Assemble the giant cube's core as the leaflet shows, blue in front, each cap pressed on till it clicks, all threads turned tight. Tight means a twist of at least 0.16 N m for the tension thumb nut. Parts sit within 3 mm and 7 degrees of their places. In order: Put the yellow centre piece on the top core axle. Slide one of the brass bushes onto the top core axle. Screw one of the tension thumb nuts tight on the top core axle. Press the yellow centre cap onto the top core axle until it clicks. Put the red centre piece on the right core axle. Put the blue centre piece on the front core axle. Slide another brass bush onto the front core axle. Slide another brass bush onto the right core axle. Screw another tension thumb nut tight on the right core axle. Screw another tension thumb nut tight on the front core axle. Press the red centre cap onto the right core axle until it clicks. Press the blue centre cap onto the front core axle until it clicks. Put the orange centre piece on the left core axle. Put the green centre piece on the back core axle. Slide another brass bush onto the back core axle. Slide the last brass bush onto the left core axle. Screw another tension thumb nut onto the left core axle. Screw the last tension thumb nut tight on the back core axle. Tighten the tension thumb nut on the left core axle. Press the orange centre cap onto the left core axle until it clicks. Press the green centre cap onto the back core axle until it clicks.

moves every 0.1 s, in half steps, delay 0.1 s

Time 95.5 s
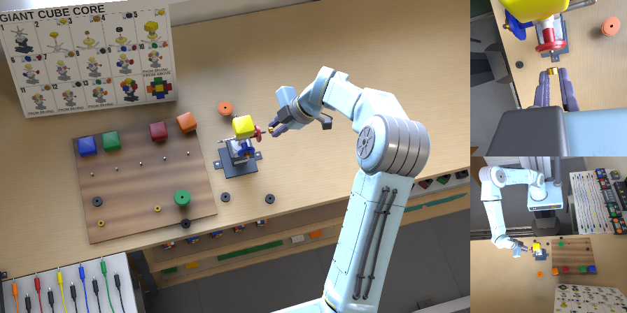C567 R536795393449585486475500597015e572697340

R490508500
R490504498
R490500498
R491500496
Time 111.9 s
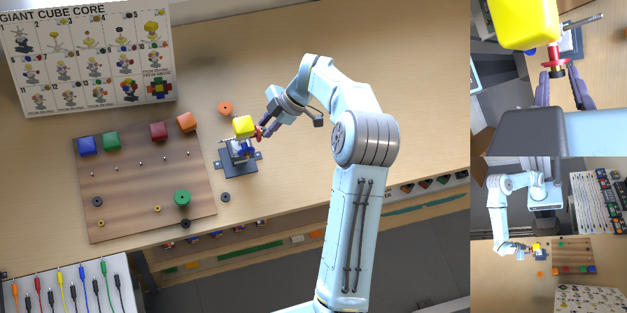C567 R531793392452580465475526593028e563703345

R505512485
R505534485
R505546485
R502544490
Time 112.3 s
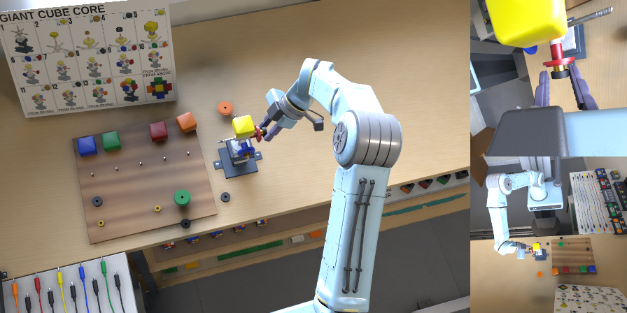C567 R531797389452580465475526593029e564703345

R500532498
R499510506
R497486514
R495466515
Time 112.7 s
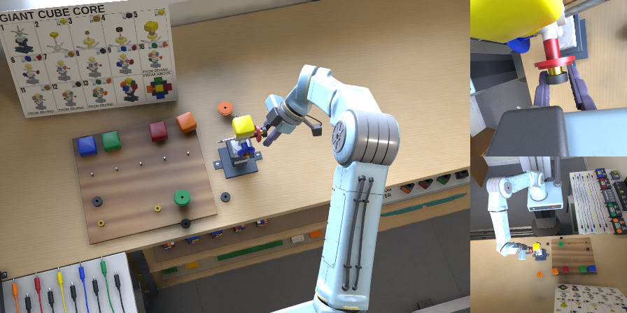C567 R531801390452580465475526593028e564706347

R495454517
R495456515
R498466508
R501488496
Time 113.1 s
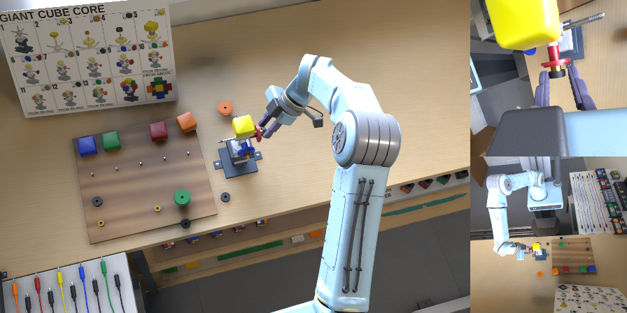C567 R531793391452580464475526593028e564703345

R505512485
R505534485
R505546485e500516510
R502546488e497520514
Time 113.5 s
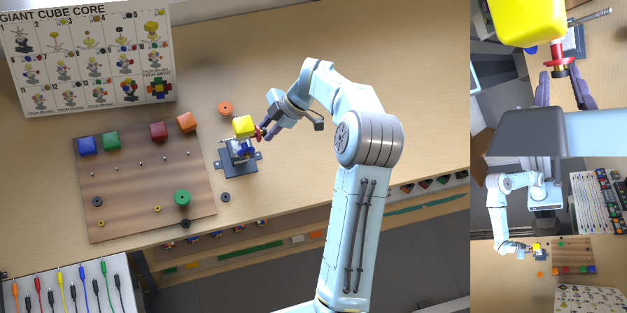C567 R531796390452580465475526593030e565702345

R498534498e498520512
R496510507e496512507
R497488514
R498472510
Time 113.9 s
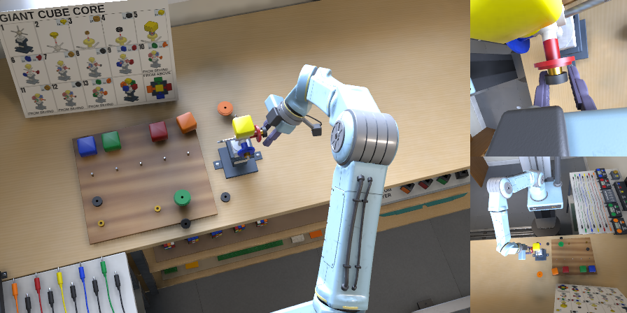C567 R531801390452580465475526593028e564706347

R496466507502500502483
R491472506
R495486505498502500500
R497490505484502497500
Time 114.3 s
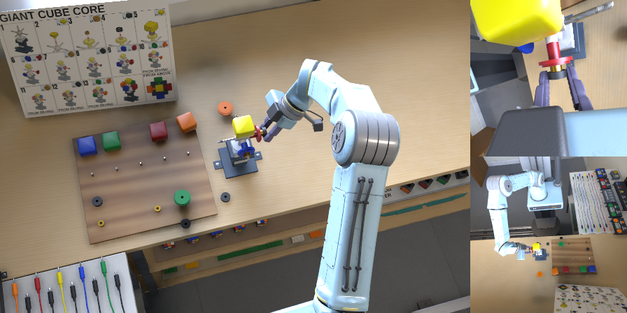C567 R531797390452580464475526593025e564704346

R497490504471500494500
R497490504463500491500
R495492503465502491500
R497494504478502496500
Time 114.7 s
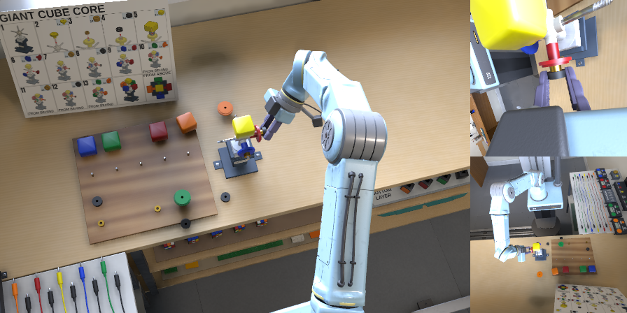C567 R531796391457573447477548585023e561711350

hold
hold
hold
R497496504484500497500
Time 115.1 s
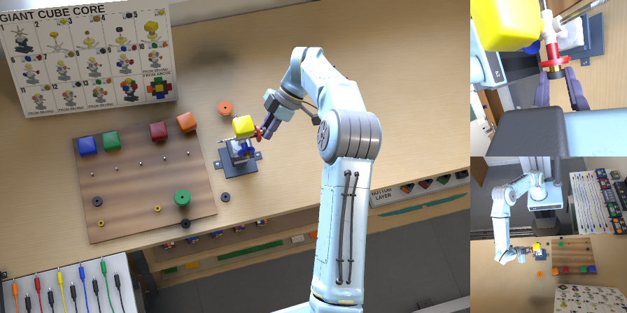C567 R531796391458571443478553582023e560714352

R495494503467500493500
R495494503461502490500
R495494503463502491500
R495496503476502495500
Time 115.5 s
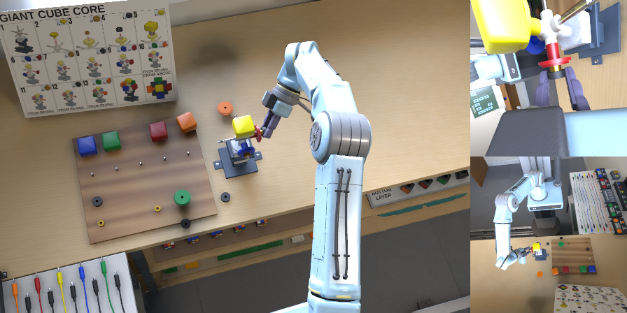C567 R531795391462559429482571568023e558723356

R495498503
hold
R495498503498502500500
hold
R495498503498502500510
R496498501498500500505
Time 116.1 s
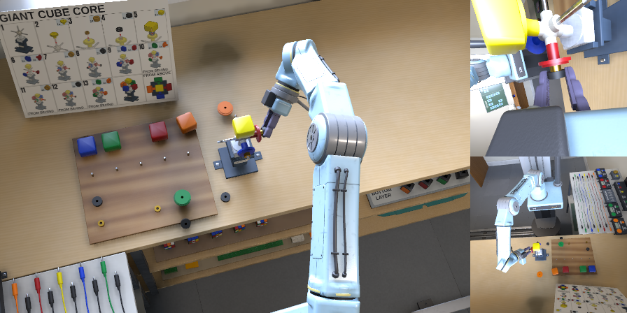C567 R531794391462555425483575564023e558728357

R498498500502500500500
R500500498516502503500
R500502498529502508500
R502504498537500509500
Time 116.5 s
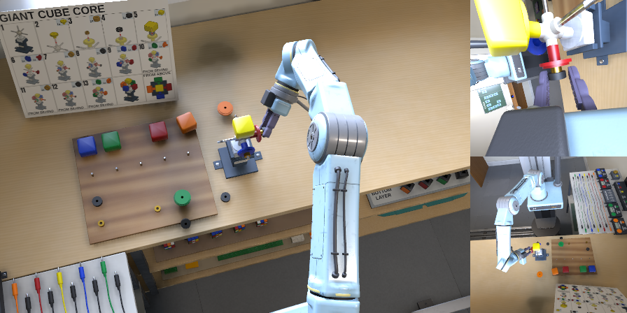C567 R531794391461559430482570569028e559722355

R502506498539500510500e506436473
R500504498539500510500
R500504500539500510500
R502504502539500510500
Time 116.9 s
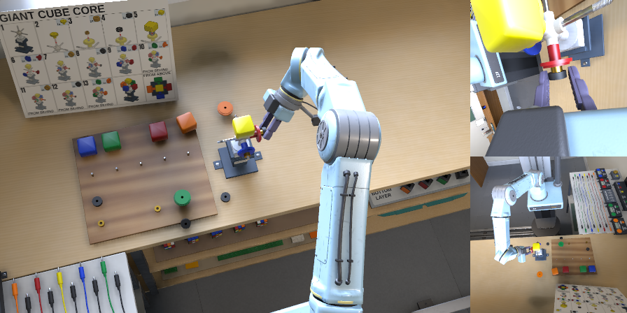C567 R531795390456572446477549584028e560712351

R502504502535500509483
R500504502524500505500
R499502504506500501500
R500498502484500497500
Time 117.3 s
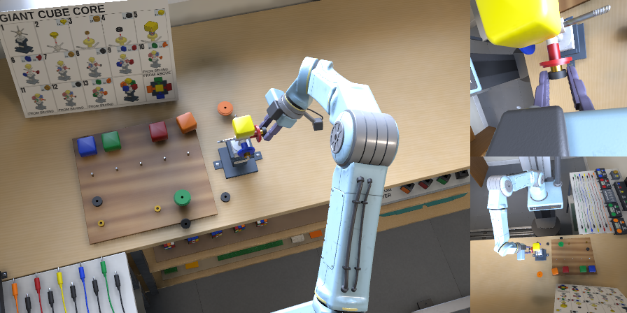C567 R531796391452580465475526593025e563704346

R500496502469500492500
R498496502462500488500
R498496502463502491500
R498500502476502495500
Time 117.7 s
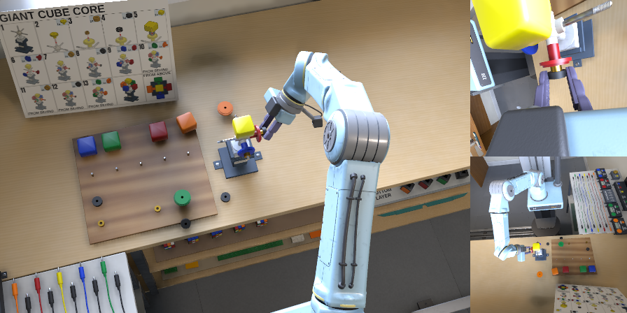C567 R531795391456575451476543587025e561710350

R498502502490500498500
hold
hold
R498500502483500495500
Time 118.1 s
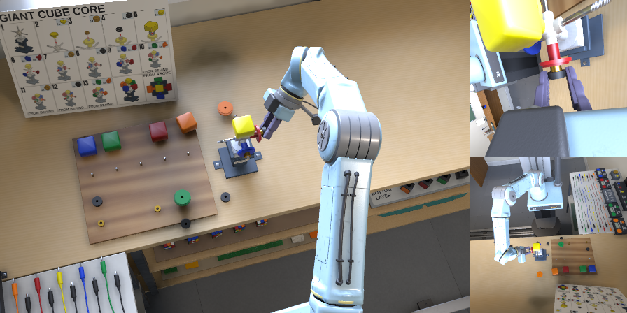C567 R531795391457570443478553582024e560714352

R498498502467500491500
R498498502461502490500
R498498502465502491500
R498498502479502494500
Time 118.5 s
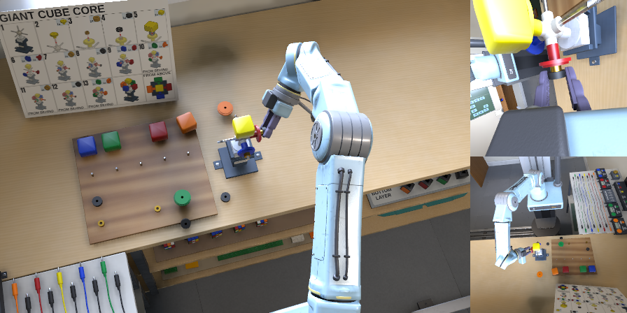C567 R531794391461560431481568570024e558723356

R496500501491502496500
hold
hold
R498500500496500499510
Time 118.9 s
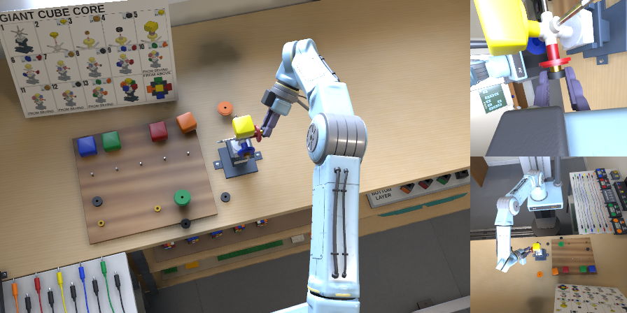C567 R531794391462555426483574565023e558728357

R498500500496500499509
hold
R498502502
R500502502
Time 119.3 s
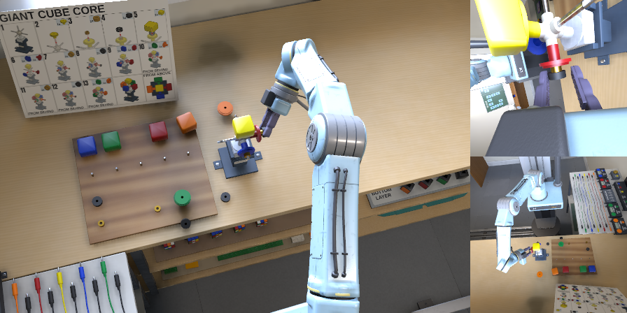C567 R531794391462554425483575563032e558728357

R505498503
R513492507
R522488515
R525488515500502498500
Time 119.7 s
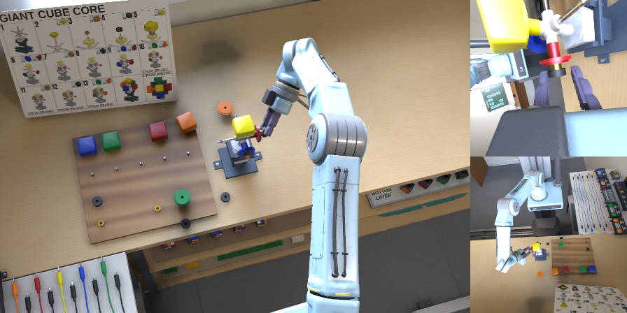C567 R532793392462554425483576563032e558729357

R524490501500510490500
R522490480498518479500
R513488456498524471500e481418472
R504488438498528469500
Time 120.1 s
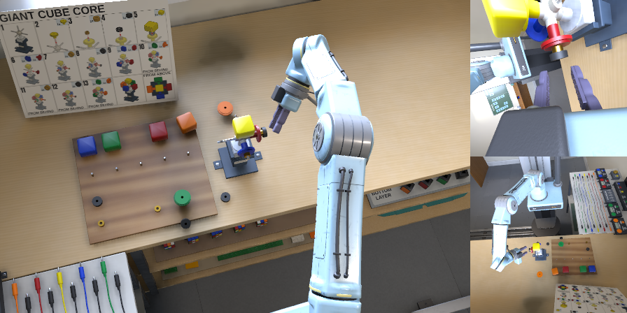C567 R537791391461557427493577564032e560725356

R494488427498528467500
R480492416499530465500
R465496409499530463500
R452500405500530461500
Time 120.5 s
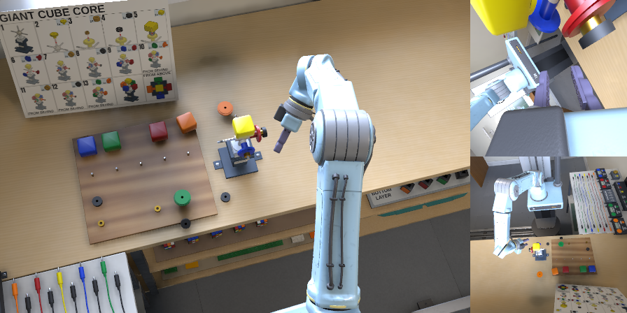C567 R536789376461565435526576560032e552704346

R442508405498532461500
R428522412498532461500e410456449
R423536427497532463500e404478458
R413548444497532463500
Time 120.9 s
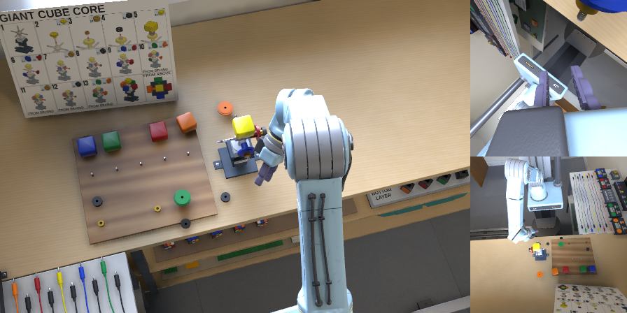C567 R524791356467575442560564549032e536690334

R410556460499530465500
R407562473499528465500
R405564483498526467500
R405566487498528467500
